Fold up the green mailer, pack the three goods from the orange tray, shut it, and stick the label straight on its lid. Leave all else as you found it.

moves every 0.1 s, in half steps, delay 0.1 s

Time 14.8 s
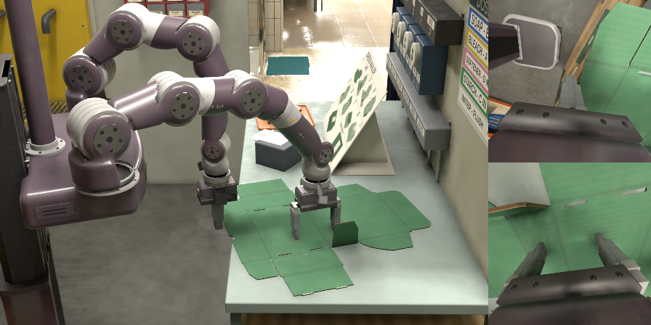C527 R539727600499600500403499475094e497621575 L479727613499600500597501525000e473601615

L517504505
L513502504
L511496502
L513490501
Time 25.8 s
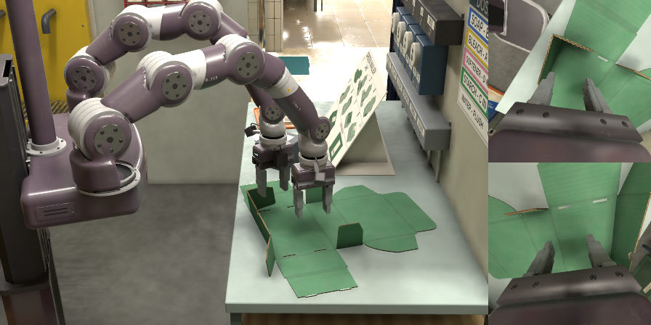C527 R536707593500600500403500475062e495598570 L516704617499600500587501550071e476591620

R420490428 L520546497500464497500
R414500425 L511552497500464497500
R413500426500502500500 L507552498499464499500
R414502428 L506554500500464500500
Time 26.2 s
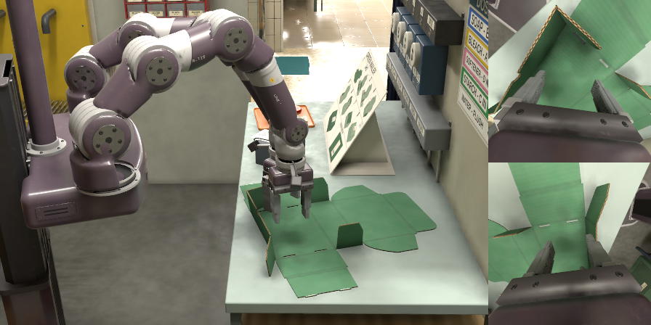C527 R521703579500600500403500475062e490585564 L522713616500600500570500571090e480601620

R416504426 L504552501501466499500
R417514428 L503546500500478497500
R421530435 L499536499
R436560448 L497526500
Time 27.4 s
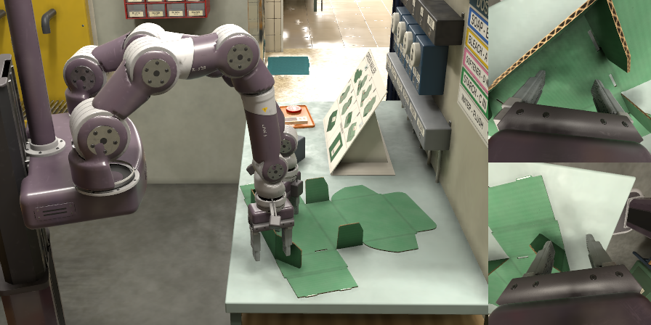C527 R511717563499600500403499476062e494592557 L523725616501600500552500586090e482613620

R511500529
R504500531
R500502533
R494502536
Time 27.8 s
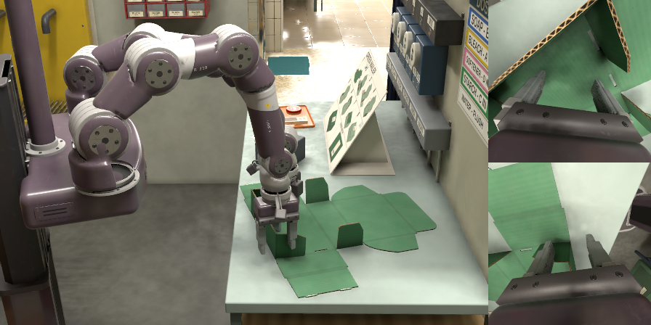C527 R514716569500600500403500476062e493593561 L523725616501600500552500586090e482613620

R491502538
R486502539
R480502536500500500460
R485502530500500500460
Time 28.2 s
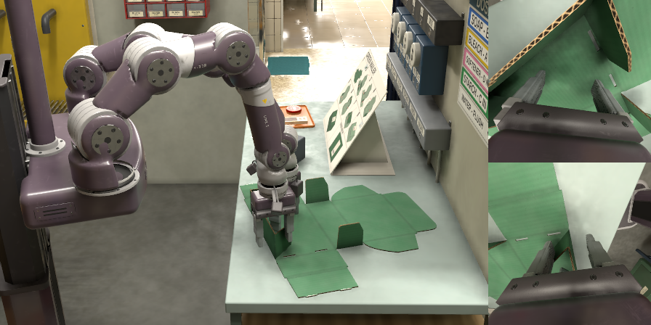C527 R512716577500600500403500477062e491593566 L523725616501600500552500586090e482613620

R495502523500500500460
R502504518
R498504511
hold
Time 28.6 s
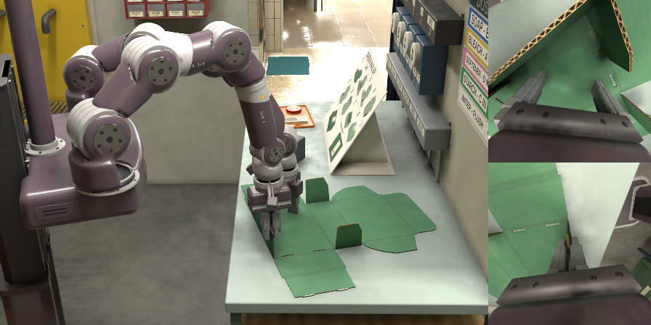C527 R510716582501600500403501477011e489593570 L523725616501600500552500586090e482612620

R499502510501496501524
R500500508
R500496506
R500482500
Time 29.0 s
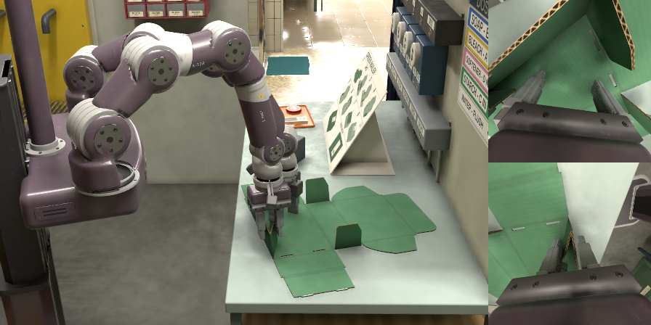C527 R510716583501600500403501477035e489593570 L523725616501600500552500585090e482612620

R501468499
R510454498
R524448495499500501540
R555462497500500500540
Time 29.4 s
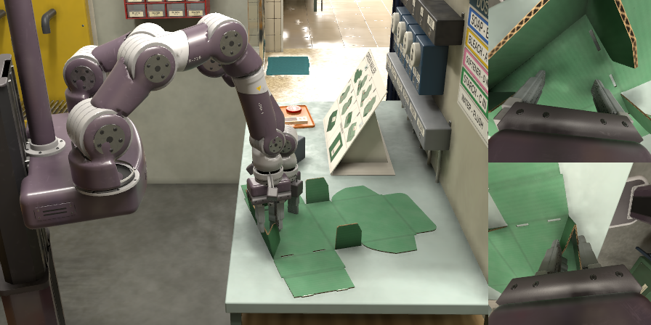C527 R511710583501600500403501476035e487588569 L523725616501600500552500585090e482613620

R583484499501500499540
R599496500501500496519
R600498498500500494500
R600498498500500494500
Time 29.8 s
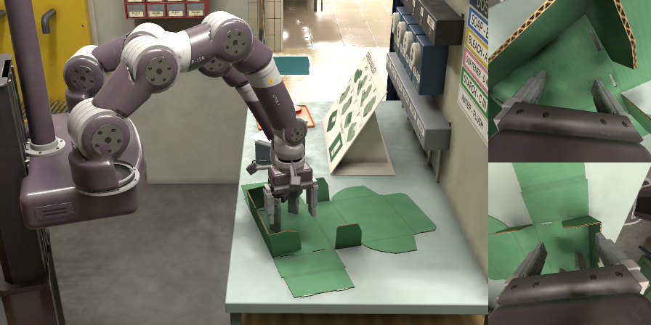C527 R526704583502600501403502476094e491588565 L523725616501600500552500585090e482612620

R600498498501500493500
R599502500
R593514500501502493500
R572544499501502493500
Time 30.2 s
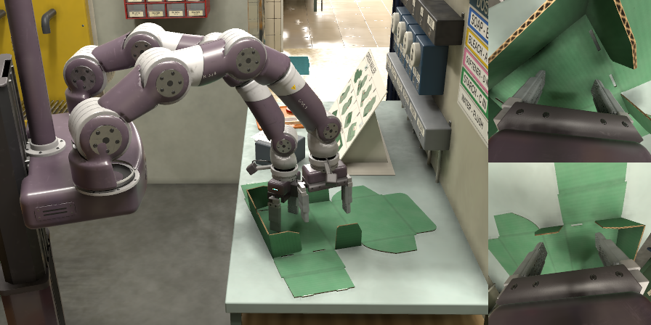C527 R546703583505600501403505476094e498597563 L523725616501600500552500585090e482612620

R547566500501500493500
R523554502
hold
hold
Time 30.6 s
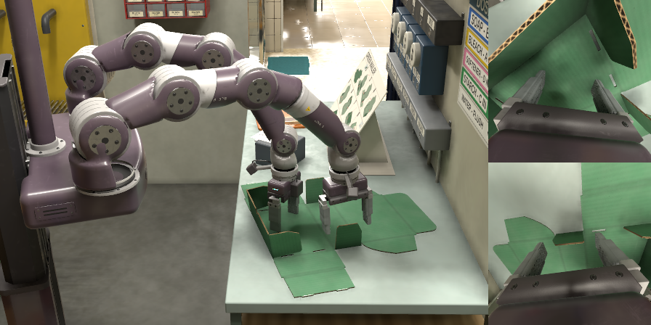C527 R557713583508600502403508477094e502612563 L523725616501600500552500585090e482612620

hold
hold
R501504499
R501506499
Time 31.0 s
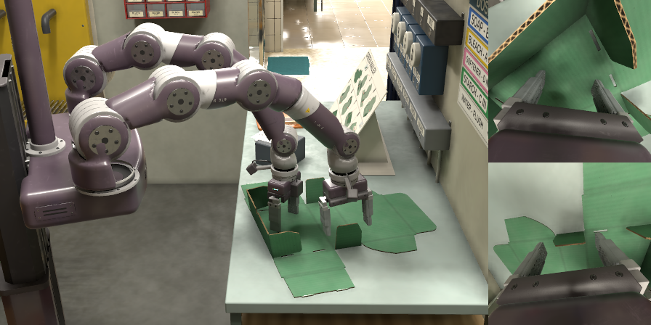C527 R557713584509600502403509477094e502612563 L523725616501600500552500585090e482612620

hold
hold
hold
R497524497 L497520500
R493544496 L496522499
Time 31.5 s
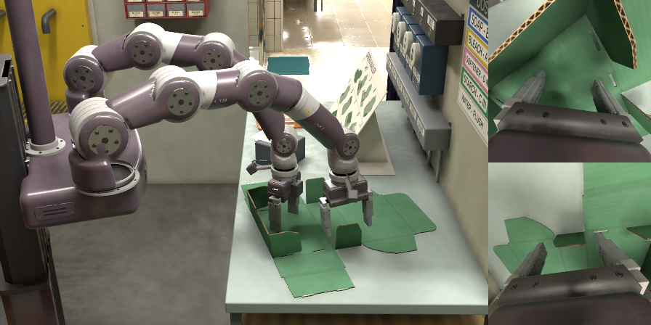C527 R557714583509600502403509477094e502612563 L523725616501600500552500585090e482612620

R490546496
R490530499
R487514499500502500500
R487500499500504500500
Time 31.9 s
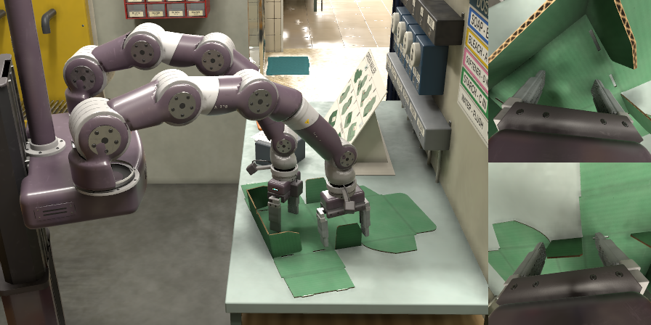C527 R555721583509600502403509477094e503617563 L523725616501600500552500585090e482612620

R486488498500504500500
R483482498
R477480495
R471480492499500504500
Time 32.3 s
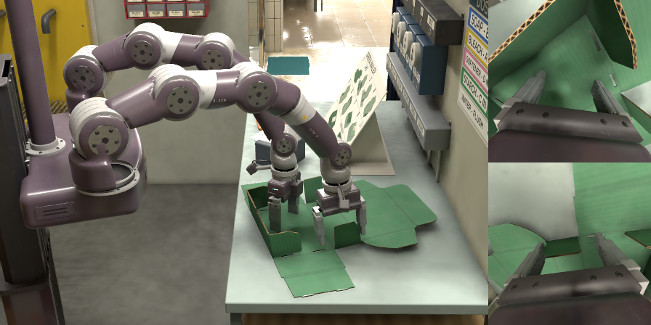C527 R553718582510599502403510479094e502612563 L523725616501600500552500585090e482612620

R464478491498500511500
R460476493495500520500
R459480491495500526500
R457484490495500526500
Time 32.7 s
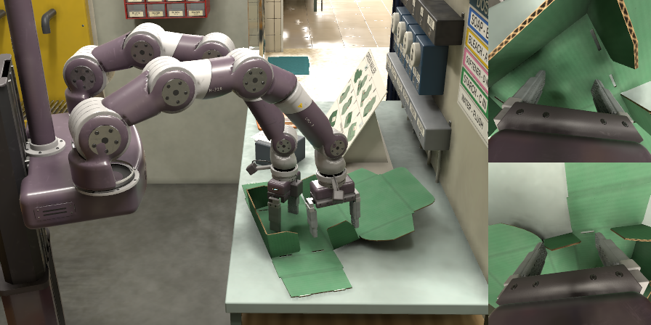C527 R548712581505600501402506479094e500605563 L523725616501600500552500585089e482612620

R454488490495500526500
R453492492494500524500
R454498490496500521500
R453504489496500519500
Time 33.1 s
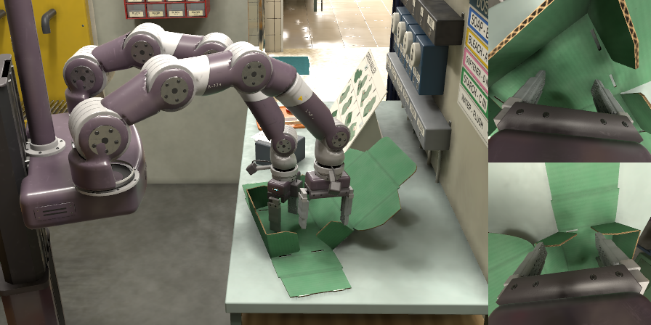C527 R542708580493600499403493479094e500602562 L523725616501600500552500585089e482613620

R453510489
R456516492
R463520493
R470520494
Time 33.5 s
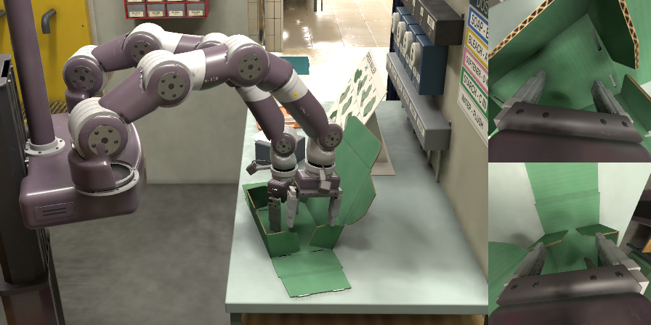C527 R533706578486599497403486479094e498598562 L523725616501600500552500585089e482613620

R477520495500500503500
R483520498500500497500
R492520500501500493500
R501522501504500490487
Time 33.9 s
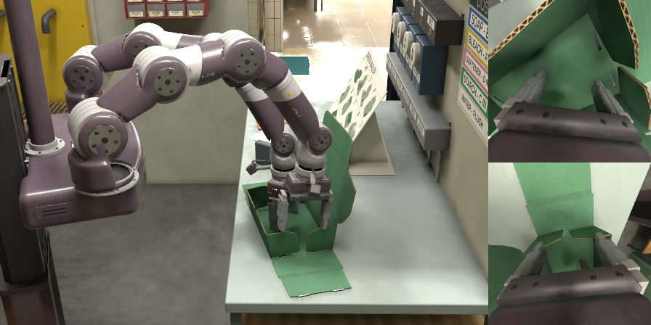C527 R529708577489599497403488479094e496596562 L523725616501600500552500585089e482613620

R509524503502500489500
R509524503502500489486
R506528503
R503528503501498499490 L496516502
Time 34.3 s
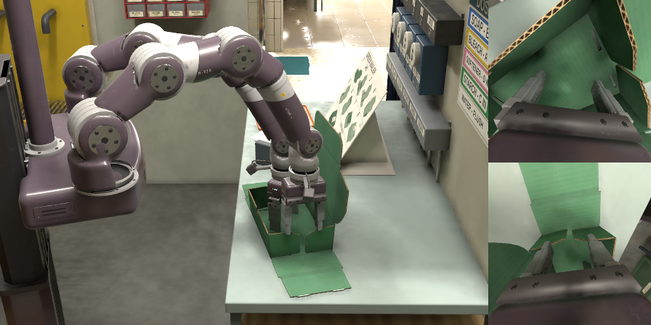C527 R530710578500600500402499479065e495594563 L523725616501600500552500585089e482613620

R501532501 L499482507
R500530500 L500440514500496500460
L508408518500486497460
L505406527498476496460
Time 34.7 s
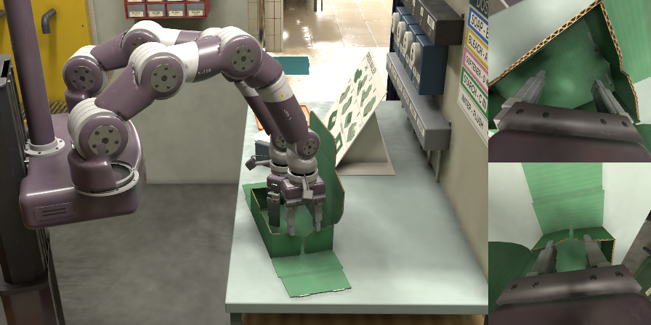C527 R530711578502600500402502479053e495595563 L522720617501600500551500586088e481607621

L500420550498472493460
L494440571498470493460
L487466590500470494482
L483488597500470494500
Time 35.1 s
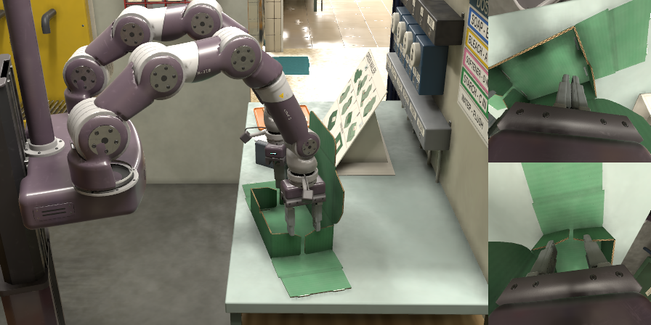C527 R530711578502600500402502479053e495595563 L522702626507600499534499594005e476591627

L482502601498472493500
L481508603498472493500
L481520600500470494500
L482532595500470494500
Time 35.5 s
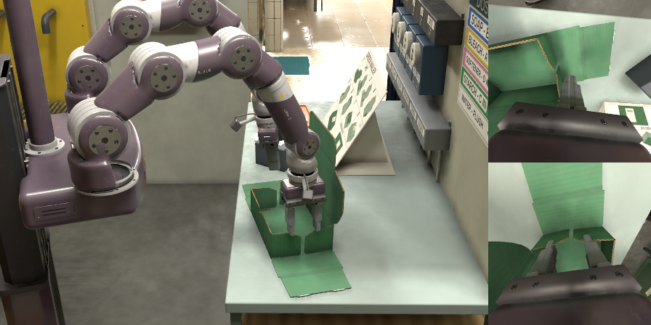C527 R530711578502600500402502479053e495595563 L518701644512599499517499599000e472588640

L483550588498470493500
L484564581500470492500
L484572576501470493500
L484568570501472493500
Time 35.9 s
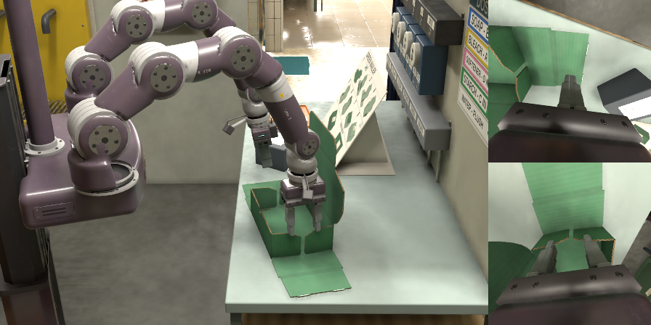C527 R530711578502600500402502479053e495595563 L513710665517598501492500600000e471594652

L490546546500482494500
hold
hold
hold
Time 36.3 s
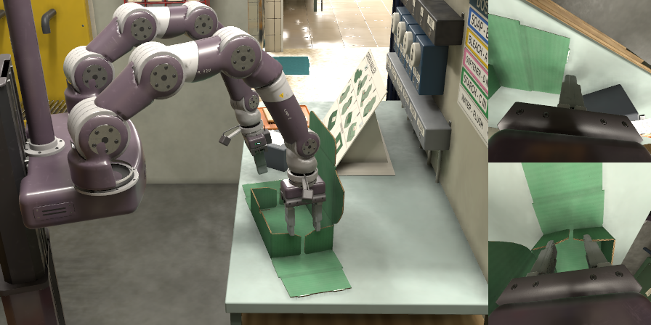C527 R530711578502600500402502479053e495595563 L511719675521598503479501598000e470602659

hold
hold
L504504498
hold
hold
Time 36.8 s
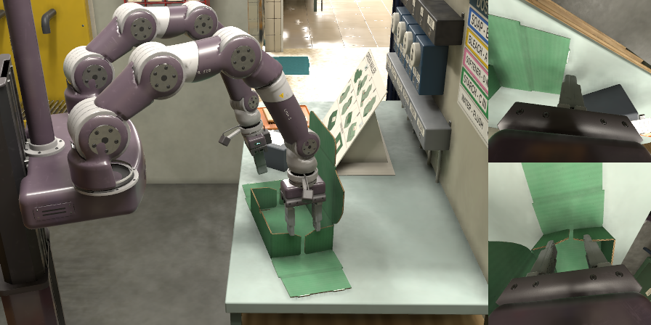C527 R530711578502600500402502479053e495595563 L511719675521598504479501598000e470602659

hold
L507518504500502500500
R497530497499500504505 L512532508500504500500
R496530499 L510536504501504501500
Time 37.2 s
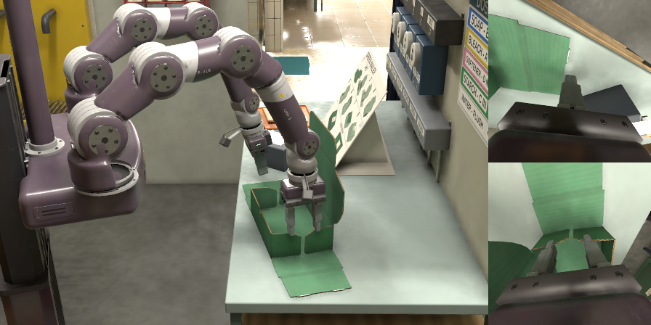C527 R530711578502600500402502479053e495595563 L511721675521598503480501598000e470603659

R494530497 L507528498
L505520491
L504512487
L505508486
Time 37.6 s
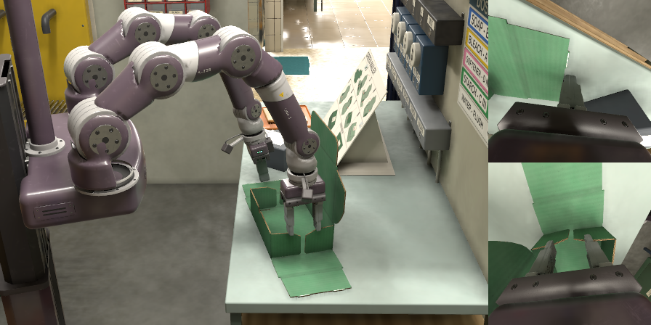C527 R530710578502600500402502479056e495594563 L512725675520598504481500598000e472608659

L507506484
L507504487
hold
L505502489
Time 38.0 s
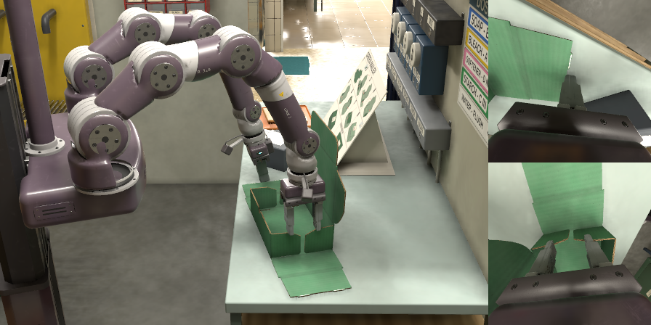C527 R530710578502600499402502479056e495594563 L512725674520598505481499598000e473608658

L505498489
L505496489
L505496489
L507490487494500500500
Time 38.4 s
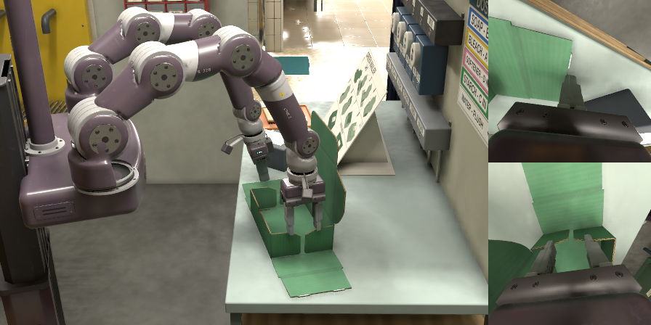C527 R530710578502600499402502479056e495594563 L512724674520598505481499598000e473607658

L507484487490500499500
L507480490486500498500
L505478489479500496500
L505476486473500497500
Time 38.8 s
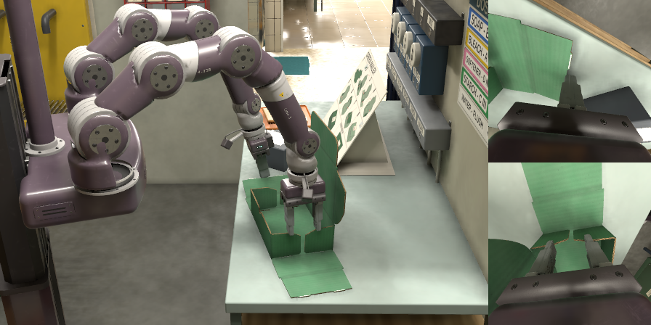C527 R530710578502600499402502479056e495594563 L512720673521598499481505598000e471605658

L507474484469500495500
R493530496502500504500 L506476479469500495500
L509478473470500497500
L509484464470500500500
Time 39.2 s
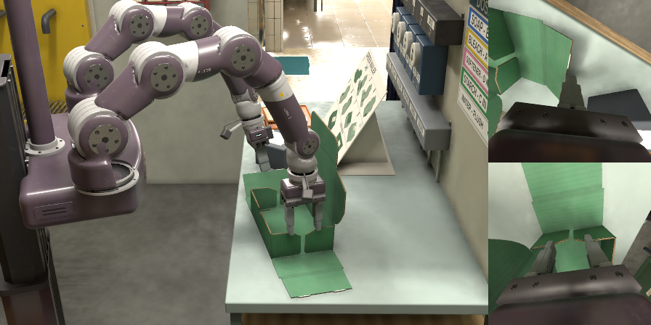C527 R530710578502600500402502479056e495594563 L513715670524595479482525595000e466603662

L510492460472502501500
L510500457473504502500
L511506456473504502500
L510512457476504505500
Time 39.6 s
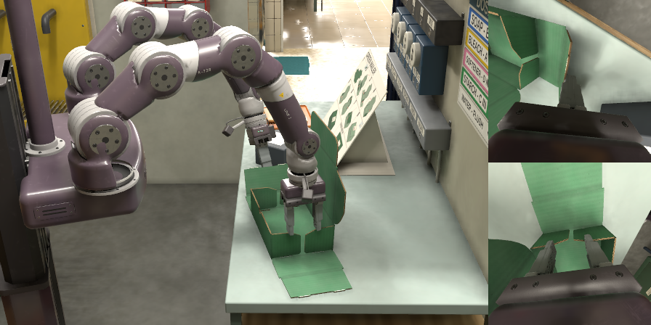C527 R530710578502600500402502479056e495594563 L515713663523589462483543589000e466605664

L507518463482504505500
L506524473
L504528484
L501530496503500500500
